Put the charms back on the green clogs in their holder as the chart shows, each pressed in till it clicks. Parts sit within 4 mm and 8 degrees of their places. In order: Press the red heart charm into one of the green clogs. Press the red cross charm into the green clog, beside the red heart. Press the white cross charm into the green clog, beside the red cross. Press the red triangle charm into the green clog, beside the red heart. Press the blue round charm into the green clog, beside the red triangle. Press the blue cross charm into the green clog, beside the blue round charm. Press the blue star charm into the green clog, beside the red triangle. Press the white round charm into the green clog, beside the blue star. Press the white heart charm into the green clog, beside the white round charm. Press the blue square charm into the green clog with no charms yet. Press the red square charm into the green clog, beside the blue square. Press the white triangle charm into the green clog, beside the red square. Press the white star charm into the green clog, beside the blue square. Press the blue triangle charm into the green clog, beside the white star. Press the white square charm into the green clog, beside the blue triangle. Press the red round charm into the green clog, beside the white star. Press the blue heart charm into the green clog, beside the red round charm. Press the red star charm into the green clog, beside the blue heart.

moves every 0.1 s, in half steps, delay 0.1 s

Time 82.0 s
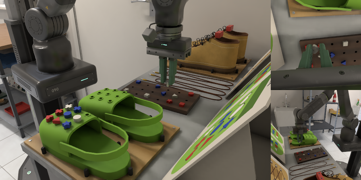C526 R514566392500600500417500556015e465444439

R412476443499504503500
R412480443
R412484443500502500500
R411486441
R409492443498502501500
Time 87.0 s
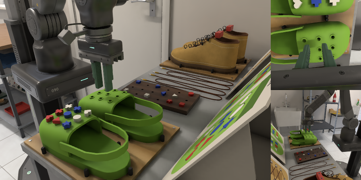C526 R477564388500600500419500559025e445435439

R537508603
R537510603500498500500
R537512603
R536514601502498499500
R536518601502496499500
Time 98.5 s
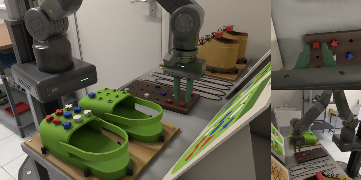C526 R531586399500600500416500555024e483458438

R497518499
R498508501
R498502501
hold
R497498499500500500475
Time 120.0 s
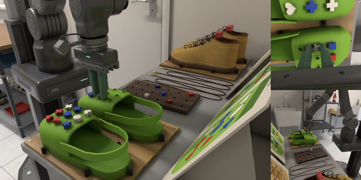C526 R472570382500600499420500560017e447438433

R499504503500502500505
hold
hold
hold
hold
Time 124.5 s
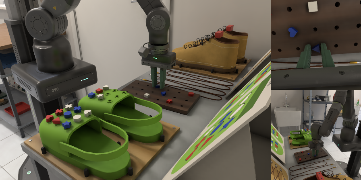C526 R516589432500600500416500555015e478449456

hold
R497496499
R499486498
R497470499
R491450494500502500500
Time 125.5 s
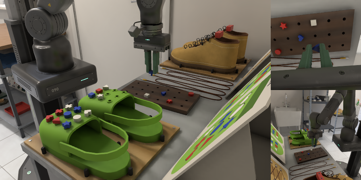C526 R506568421501600501418500557015e459437454

R433464424498502501500
R432472423498502501500
R429480422498504501500
R428486420
R432494423498502501500
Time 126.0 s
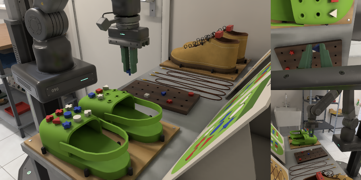C526 R488561401501600501419500559015e447433447

R438502428498502501500
R450508442498502501500
R462512458498504501500
R480510477
hold
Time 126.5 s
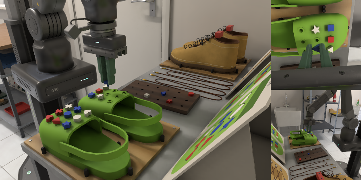C526 R476563387500600500421500561015e444435439

hold
R499498503
hold
hold
R499500503
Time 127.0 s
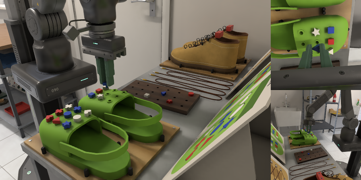C526 R476563387500600500421500561015e444435439

hold
hold
hold
R501514502
R501528502
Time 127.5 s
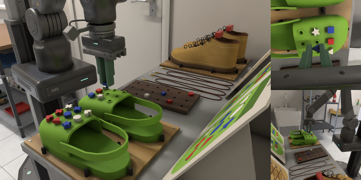C526 R477564388500600500421500561015e445435439

R501532502
R498528501
R498522501
R498520501
hold
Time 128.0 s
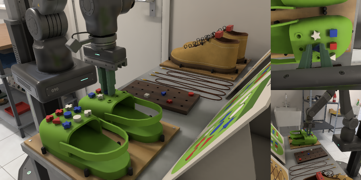C526 R477570387500600500421500561015e449437435

hold
R499504503
R499494503
R499492503
R498492501
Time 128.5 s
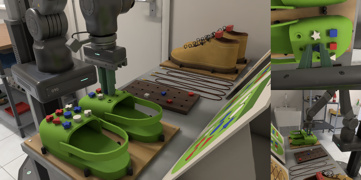C526 R477570388500600500421500561015e448437436

hold
hold
R498500501
R498504501500500500510
R499504503500500500505
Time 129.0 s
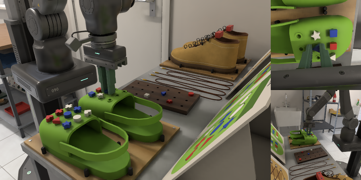C526 R477570387500600500421500561015e448437436

hold
hold
R498498501
hold
R498496501
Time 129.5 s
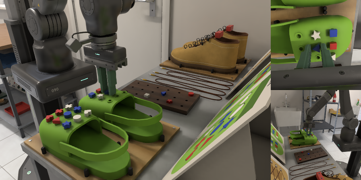C526 R477570388500600500421500561020e448437436

R498488501
R503478505
R521474524500498500500
R543478546500496500505
R561492563500496500500
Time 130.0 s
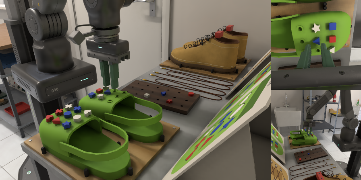C526 R481565392500600500420500560020e447435441

R570506573500496500500
R572522577500496500500
R569534572502496499500
R561550563502494499500
R549560552
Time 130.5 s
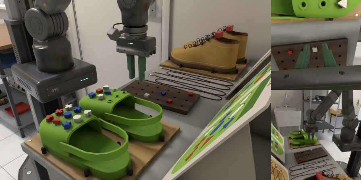C526 R500572411499600500417500556025e460439448

R532558534501496497500
R517550518501496497500
R504528507
R499508503
R497500499500500500500
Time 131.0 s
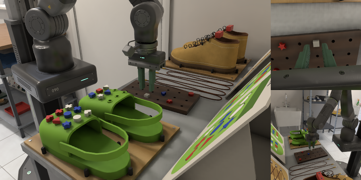C526 R505583416500600500416500554025e469444447

hold
R498502501
R498514501
R497528502
R497528502
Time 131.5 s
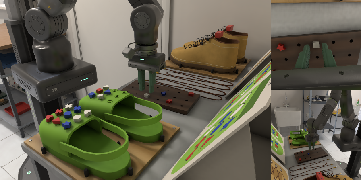C526 R505586416500600500416500554025e472446446

R498520501
hold
R497502499
R497498499500500500475
hold
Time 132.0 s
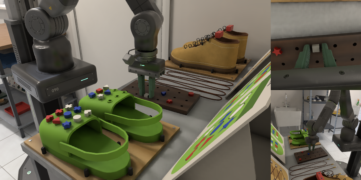C526 R504589416500600500416500554025e474448445

R498498501
hold
hold
hold
R498498501
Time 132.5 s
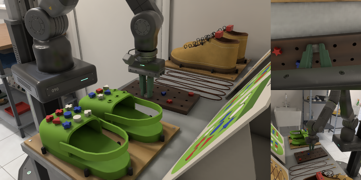C526 R504589416500600500416500554013e474448445

R498486501
R497470499
R493448497
R489430491500504500500
R473420477
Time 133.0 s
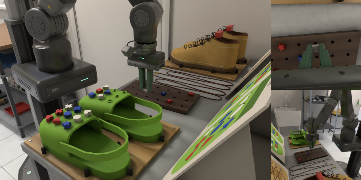C526 R504578415500600500417500555013e466442448

R459420463500504500500
R445430450500504500500
R437444441500504500500
R432464437500504500500
R433482439498504501500
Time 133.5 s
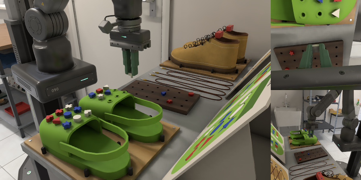C526 R489562402501600500419500558013e448434447

R444502451499504503500
R461512466499504503500
R479512483
R492504496500502500500
hold
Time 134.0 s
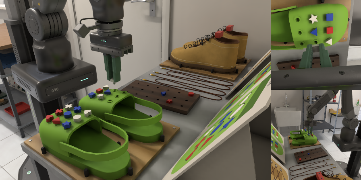C526 R480563394500600500420499560013e446434442

hold
R501516502
R503530501
R501532502
R500526500
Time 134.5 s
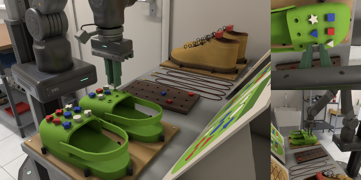C526 R481568394500600501421499561013e449436440

R498522501
R498518501
R500516500
R500514500500500500500
R500504500
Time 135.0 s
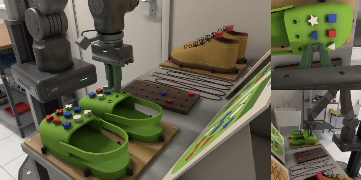C526 R481570394500600500420500561013e450437439

R500494500
R500492500
hold
hold
R499496503
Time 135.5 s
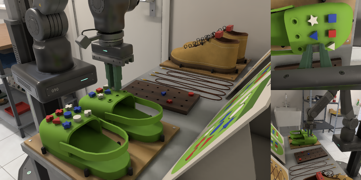C526 R481570394500600500420500561013e450437439

hold
R498500501
R498504501500500500510
R498504501500500500505
hold
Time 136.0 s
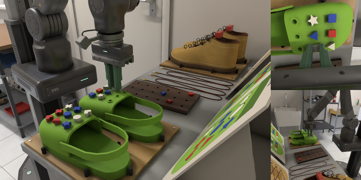C526 R481570394500600500420500560017e450437439

hold
hold
hold
R498498501
R498488501
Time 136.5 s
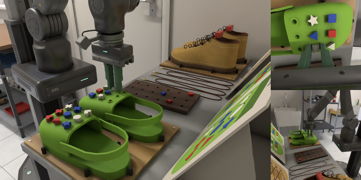C526 R481570394500600500420500560018e450437439

R502478503
R527476511
R557478520500498500509
R580486531500496500500
R594494536
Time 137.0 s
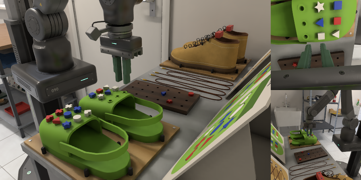C526 R491565398499600500420500559018e452436443

R599502537500498500500
R601508536502496499500
R601512536501496497500
R599516537
R598524539499498498500
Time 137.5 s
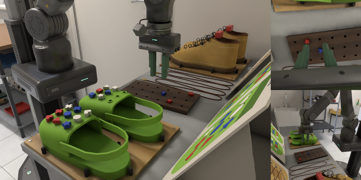C526 R519568407500600500418500557027e467443446

R594530536500496500500
R584540533502496499500
R574546528
R552548521501498497500
R529544512499496498500
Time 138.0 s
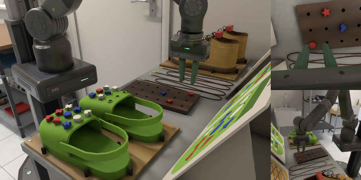C526 R540579415499600500417499555027e484455449

R511528505
hold
hold
hold
hold
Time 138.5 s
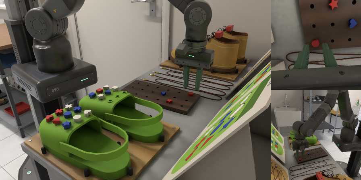C526 R542583416500600500416500554027e486457449

hold
R496498498
hold
hold
hold
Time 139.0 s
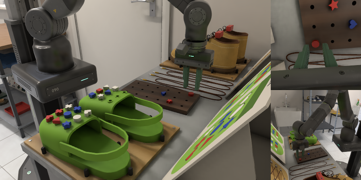C526 R542583416500600500416500554027e486457448

R499516498
R499530498
R499530498
R497518499
R497508499
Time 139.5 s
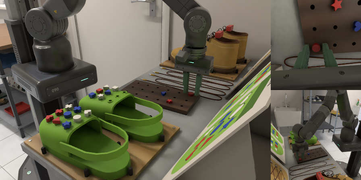C526 R542588415500600500416500554027e489460447

hold
hold
R498498501500500500472
hold
hold
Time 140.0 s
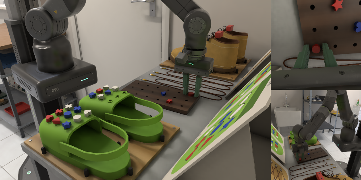C526 R542589416500600500416500554027e489461447

hold
hold
hold
R497490499
R497478499
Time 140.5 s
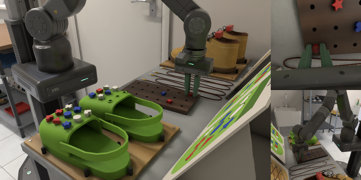C526 R542588416500600500416500554016e489460447

R491458497
R482440491502502499500
R465430480502504499500
R444430465
R425436456500502500500
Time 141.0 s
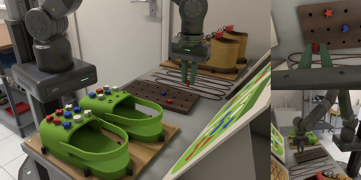C526 R535573411500600500417500556016e478450447

R416448450498504501500
R413460448
R410468447500502500500
R408474444500502500500
R405478443501504502500
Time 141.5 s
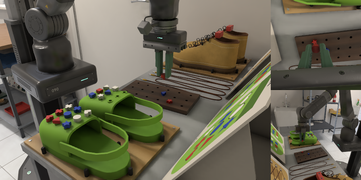C526 R512563397501600500418501558016e461441442

R406484445
R406490445498502501500
R409494445498502501500
R413500448498504501500
R424504454
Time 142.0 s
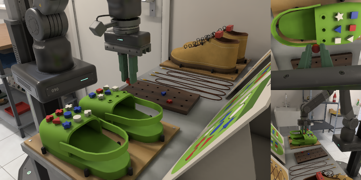C526 R487561382500600500420500560016e449437436

R441510465500502500500
R462510479500502500500
R483504492
hold
hold
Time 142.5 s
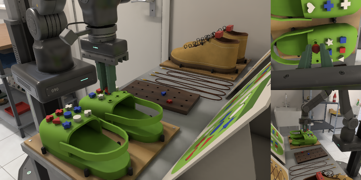C526 R478562377500600500421500561016e447437433

hold
hold
hold
R501500502
R502500503
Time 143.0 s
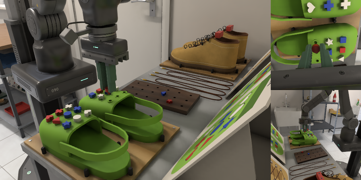C526 R479562377500600500421500561016e447437433

hold
hold
hold
R499514498
R499528498
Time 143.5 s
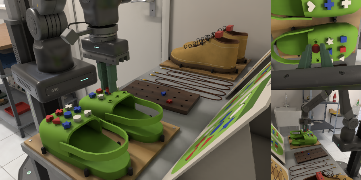C526 R479564377501600500421500561016e447438432

R498532501
R498526501
R498522501
R498520501
hold
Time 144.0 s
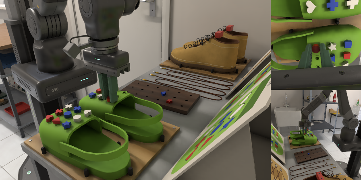C526 R479570377501600500421500561016e450440429

hold
R498502501
R498492501
R498490501
R498490501
